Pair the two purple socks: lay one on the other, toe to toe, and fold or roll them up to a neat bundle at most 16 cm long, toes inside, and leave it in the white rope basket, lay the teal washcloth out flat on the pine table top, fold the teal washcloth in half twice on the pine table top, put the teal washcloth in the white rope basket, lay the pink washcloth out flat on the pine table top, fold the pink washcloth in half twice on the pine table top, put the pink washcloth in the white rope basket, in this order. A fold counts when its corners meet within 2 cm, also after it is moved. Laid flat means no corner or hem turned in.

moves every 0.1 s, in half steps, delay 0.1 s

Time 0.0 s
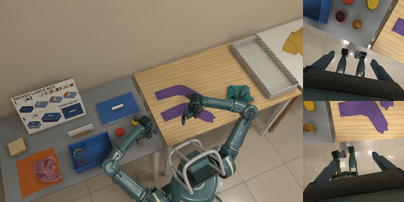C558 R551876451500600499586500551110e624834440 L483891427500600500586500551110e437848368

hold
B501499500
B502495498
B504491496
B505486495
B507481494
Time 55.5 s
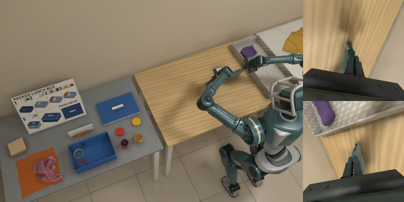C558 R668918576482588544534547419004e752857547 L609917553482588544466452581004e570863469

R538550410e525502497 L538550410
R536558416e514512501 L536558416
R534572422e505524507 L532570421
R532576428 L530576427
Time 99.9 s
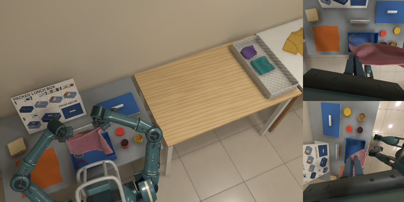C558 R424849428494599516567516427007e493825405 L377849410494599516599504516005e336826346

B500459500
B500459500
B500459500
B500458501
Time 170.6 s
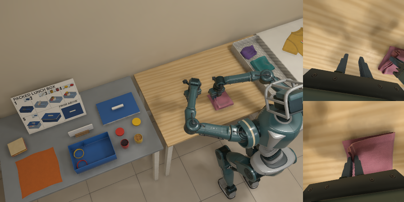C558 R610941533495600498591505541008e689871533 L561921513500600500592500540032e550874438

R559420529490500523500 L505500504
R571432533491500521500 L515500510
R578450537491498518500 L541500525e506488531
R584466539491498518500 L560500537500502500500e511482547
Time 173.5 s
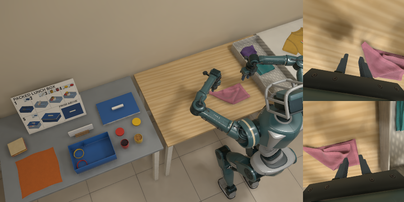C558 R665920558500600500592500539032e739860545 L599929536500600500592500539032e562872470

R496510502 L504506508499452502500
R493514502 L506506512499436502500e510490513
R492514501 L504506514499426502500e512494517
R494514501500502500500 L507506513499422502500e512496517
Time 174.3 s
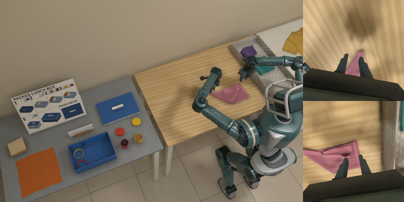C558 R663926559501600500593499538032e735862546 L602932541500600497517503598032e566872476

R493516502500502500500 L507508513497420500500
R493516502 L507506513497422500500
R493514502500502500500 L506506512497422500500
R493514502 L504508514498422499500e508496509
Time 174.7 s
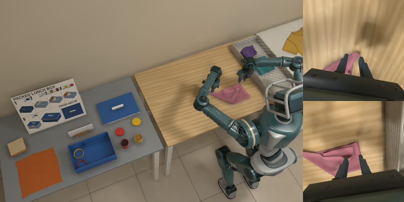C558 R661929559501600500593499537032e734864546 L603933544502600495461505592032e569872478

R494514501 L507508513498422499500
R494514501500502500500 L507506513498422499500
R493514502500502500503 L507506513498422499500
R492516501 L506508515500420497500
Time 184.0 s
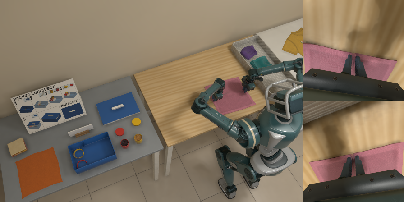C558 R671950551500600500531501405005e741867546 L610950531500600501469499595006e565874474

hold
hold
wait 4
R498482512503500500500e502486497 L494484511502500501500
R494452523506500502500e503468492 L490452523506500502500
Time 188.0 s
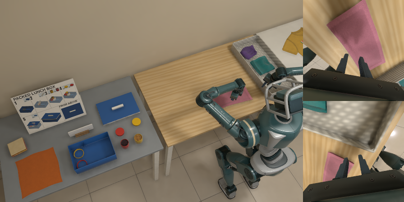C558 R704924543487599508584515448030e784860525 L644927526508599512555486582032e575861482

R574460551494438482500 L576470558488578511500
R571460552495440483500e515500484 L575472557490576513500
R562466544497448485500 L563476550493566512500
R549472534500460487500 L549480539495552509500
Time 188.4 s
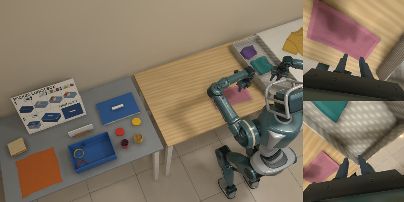C558 R717917552495600501598505482030e788862522 L658922537503600501588496548035e590861493

R528484520499476492500 L527488524499530504500
hold
hold
L499500502500500500500
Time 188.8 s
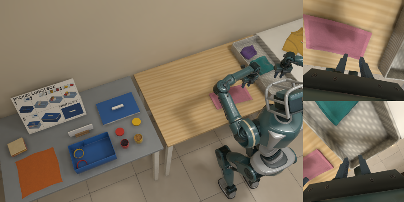C558 R722914556500600499600500496030e789862521 L663920540500600500595500531035e600861498

L500500500
hold
L502504501
L510520513502500501500
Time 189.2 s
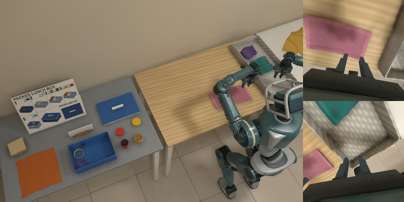C558 R722914556500600499600500496030e789862521 L663920541500600500595500531035e601862498

L520540526500502503500
L529558538499502504500
L533568542498502506500
L533574542498502506500
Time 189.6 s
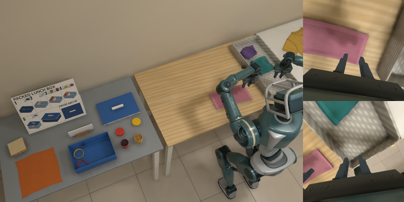C558 R722914556500600500600500496030e789862521 L669931547497600499595503530035e610868503

L528572535498502506500
L519568525499500507500
L510560513498500509500
L503552505498500509500
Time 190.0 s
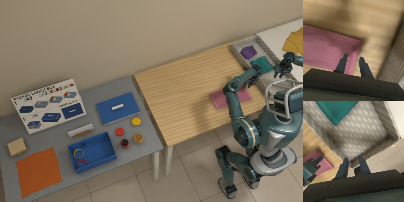C558 R722914556500600500600500496030e789862521 L673945553492600497595509529035e622877505

L502542501499500507489
L496526499
L490512497499500502477
L488510496
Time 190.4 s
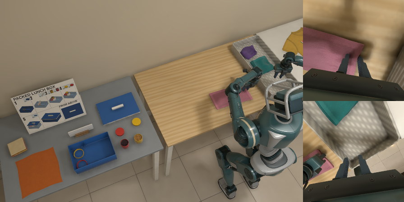C558 R722914556500600500600500496030e789862521 L672950553488599496595513529018e624879505

L490512497501502498491
L490512497501502498493
L488512496500500500494
L490512497498500499494
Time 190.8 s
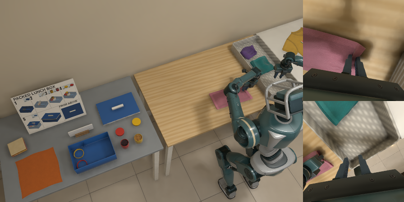C558 R723914556500600500600500496030e789862521 L671949552488599497595512528011e622879505

L491512498498500499495
L494512498500500500495
L494512498
hold
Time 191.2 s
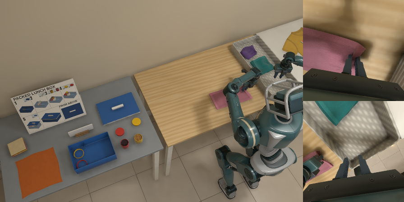C558 R723914556500600500600500496030e789862521 L670949552488599498595512528011e621879505

hold
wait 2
L485484496502500488500e459482493
L475452493506500474500
L465422490510498462500
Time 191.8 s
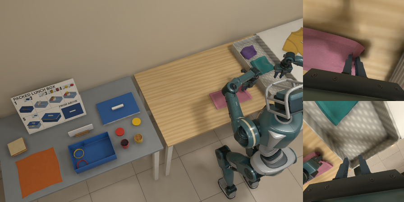C558 R722914556500600499600500496030e789862521 L668946552497600499596503528011e613875504

L458406485512498459500
L444410481511500463500
L431424478508502471500
L419442474507500475500
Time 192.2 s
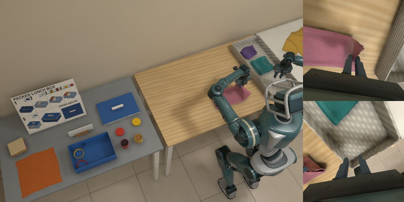C558 R722914556500600499600500496030e789862521 L658929549520598507594478528011e593871497

L410456472507500475500
L402476468507500475500
L402494468507500475500
L402514468507500475500e424536406
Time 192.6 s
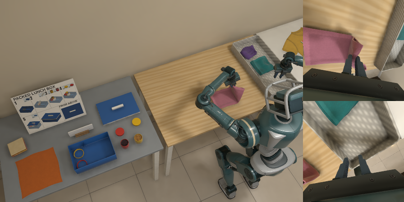C558 R722914556500600499600500496030e789862521 L637921542540591513587458526011e567875476

L408530471507500475500
L414548473507500475500
L426560477507500475500
L444570484507500478500
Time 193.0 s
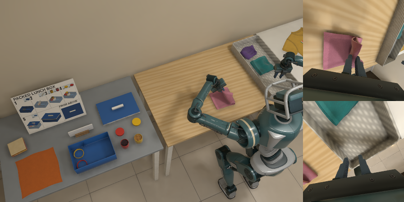C558 R722914556500600499600500496030e789862521 L619930537556581517577441523011e556885459

L462572487506500479500
L473568492505500481500
R497502500500498500506 L479554494504500485520
R479502494500496500500 L479526494
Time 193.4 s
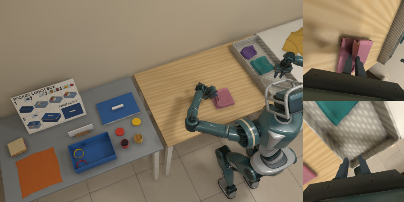C558 R722914556500600499600500497031e788862521 L612944535567572520569430521017e554895452

R456504485500492500514 L478500493502500501515
R427506476500486500500e451466533 L479486494499500507500
R407508469500482500509e435458540 L485484496497500510500
R398508468500480500500e422460543 L490482497495500509500
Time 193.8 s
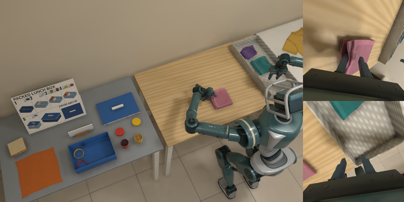C558 R709915552500600500600500505053e779856527 L608942533565574520571432521032e553893450

R396508466502480501508e415468542 L490484497495500509500
R398508465502480501500e409472537 L488484496498500509500
R398508465500480500508e404476534 L488482496497500510504
R396508466499480502500e401482528 L487482494496500512500
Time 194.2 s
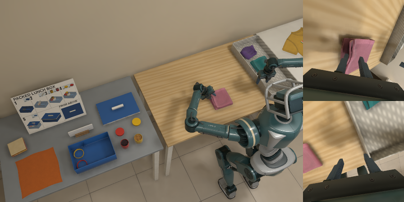C558 R687917545501600500598499520069e760850536 L606939533559578518575438523036e553890450

R396508466499482502505e399486524 L484480495495500516500
R398508468e398490516 L472478488493500525500
R398508468500494503503e397494510 L461472482488500534500
R398506468e398498503 L452470480486500540500
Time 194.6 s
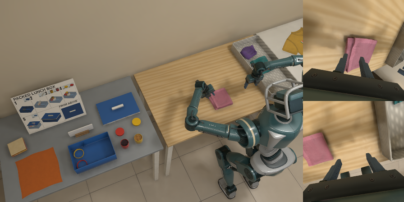C558 R666919538500600500596500528077e738847540 L600934530545588514585453526036e553884450

R395506468500500500504e394500498 L449468477485500544497
R395506468500500500500e395504491 L447470476485500547500
R400506469e402508486 L449470477485500544500
R416506474e418510484 L459476480487500538500
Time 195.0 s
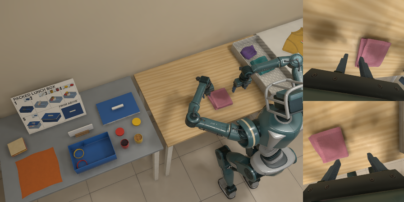C558 R644920531501600500596499529081e716848538 L589928526514599505595485529033e554876453

R435506479e438508484 L468482485489500530500
R463502489 L483490492495500516500
R488500496500500503503
hold
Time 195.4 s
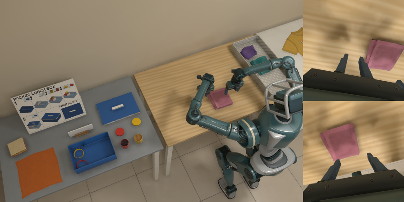C558 R635920529500600500596500529082e708849536 L585925524500600500596500529033e554873454

R502500501500500500500 L500500500
hold
hold
hold
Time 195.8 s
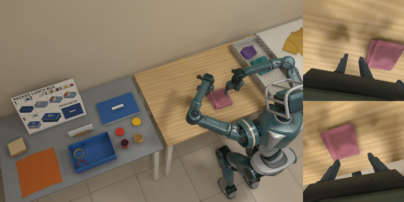C558 R635920529500600500596500529084e708849536 L585925524500600500596500529033e554873454

R522502507 L518512519500502497500
R546506513 L537526540501502496495
R563508520 L554536558502502494500e525506558
R571508520 L559540564503502492492
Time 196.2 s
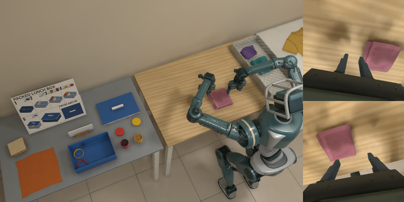C558 R643921531500600500596500529084e715849538 L592930531503600501596497528028e557875462

R569508519 L560546563503504492500
R560506517 L557552553503504492500
R538504513 L546556539
R516502505e516494500 L532556521
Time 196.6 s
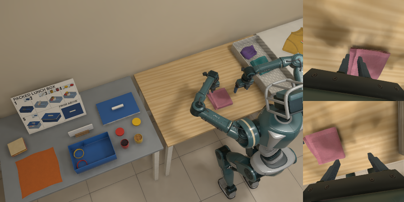C558 R655923534500600500596500529084e726849540 L602939541508600502596492526025e563878471

R504502501 L518548509
L508536503
L502520501
hold
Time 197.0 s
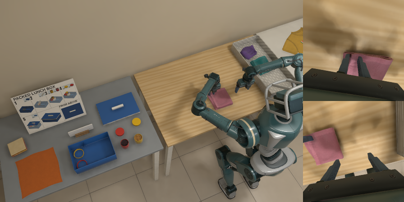C558 R656923534500600500596500529084e728848540 L606947543508600503596492526025e566883475

hold
L504504501498500499492
L507504501498500499490
L510504500500500500490
L509504502500500500492
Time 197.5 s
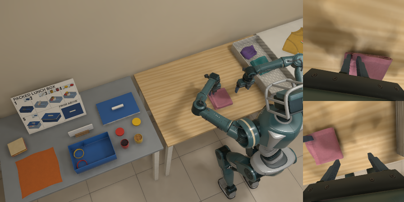C558 R656923534500600500596500529084e728848540 L607947543509600502596491526013e566883476

L510504503500500500493
L509504502
hold
hold
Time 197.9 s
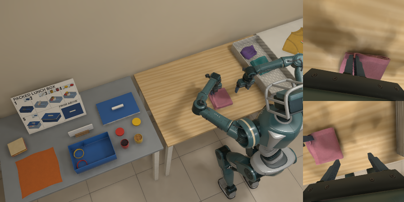C558 R656923534500600500596500529084e728848540 L608947544508600503596491526006e567883477

hold
L498498496499500502490
L495494493498500503500
L492496491497500508500
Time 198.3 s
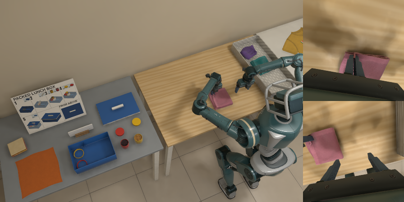C558 R656923534500600500596500529084e728848540 L608946543508600503596492526004e567883477

L489500491497500510500
L489502488497500510500
L490502490497500508500
L493500492498500506500
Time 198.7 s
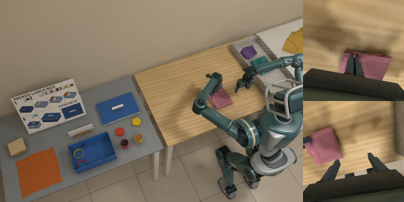C558 R656923534500600500596500529084e728848540 L607946542502600501596498526003e567881477

hold
hold
L498502499
L498500499
L498482496
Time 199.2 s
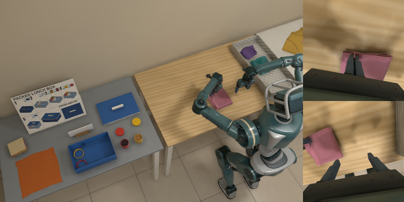C558 R656923534500600500596500529084e728848540 L606946541500600501596500526003e567881477

L497466495
L494466495
L491482495
L488504496
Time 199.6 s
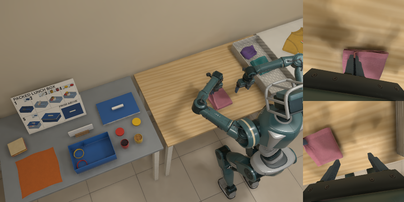C558 R656923534500600500596500529084e728848540 L605941540500600500596500526003e566879476

L490520497
L494530498
L496530499
L497520500
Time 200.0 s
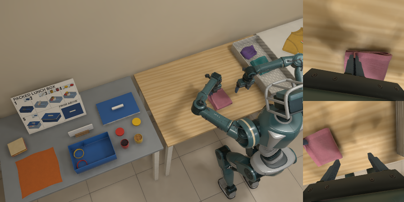C558 R656923534500600500596500529084e728848540 L604945540500600500596500526003e565880475

hold
hold
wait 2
L500506500498500506500
L497510500497500510512
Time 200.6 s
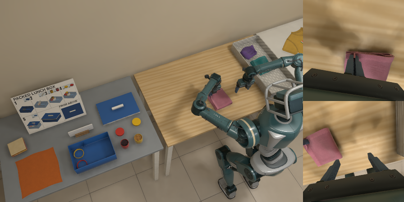C558 R656923534500600500596500529084e728848540 L603946540500600500596500526003e565881475

L493510499497500510500
L490506497497500508521
L488502496498500506500
L485502496499500504500
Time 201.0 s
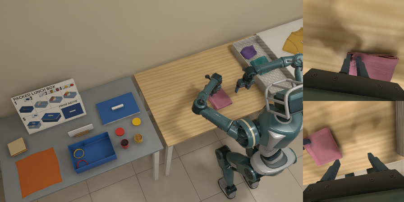C558 R656923534500600500596500529084e728848540 L602947539493600498596507526028e566880476

hold
L492498497
L495472496500500497500
R496500499 L488442493501500496504
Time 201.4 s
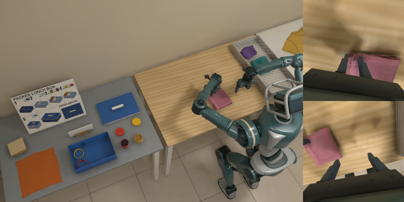C558 R656923534500600500596500529084e728848540 L600946539492600498596508526029e565879475

R481496495 L467424484503500492500
R463494489 L443426472502500491500e465470441
R438492484500494500500 L428440466502492491500e466472437
R421492483500486500500 L426454464501486493500
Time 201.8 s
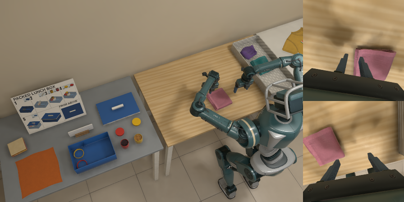C558 R650922533500600500596500529084e720848539 L591932535498600500596502527033e559873465

R421492483500482500500 L441472471501482496500
R433494488500484500500 L459486480500482500500
R462496493500490500500 L482496491499488502500
R487498497
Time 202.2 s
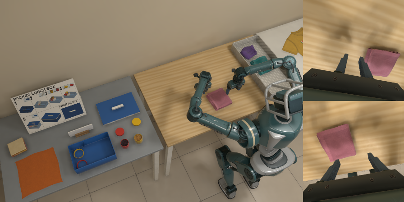C558 R635920530501600500592500540084e708851537 L580926529500600500592500539033e556873458

hold
hold
R518500509 L518512512501500496492
R536500519 L541524525502500494478
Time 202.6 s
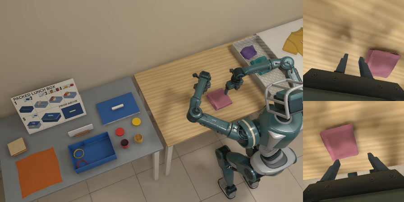C558 R635920530500600500591500541084e709851537 L580926530500600500592500540033e556873459

R553500527e553490514 L561534539502498491500
R560500527e561490513 L568538543503498490475
R558500526e560494512 L563544540503498490500
R550502524500500500500 L554550532503498492500
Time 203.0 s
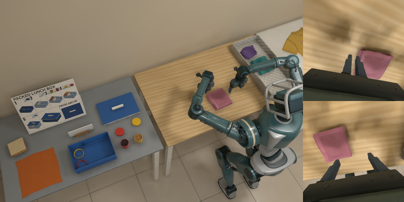C558 R646920535500600500591500541084e720849540 L593934537507600501591493540002e560876468

R530500516 L534552522502498494500
R513500506 L513550510
R504500501 L500546503
L498540499
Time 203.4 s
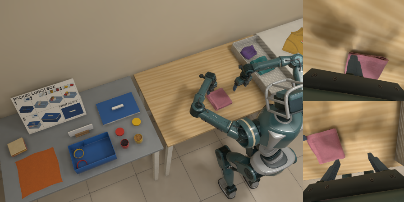C558 R652920538500600500591500541084e725850541 L599944541510599502591490541000e562882471

L500524500
L498504499
R498500499 L498476499
R494500498 L494450495
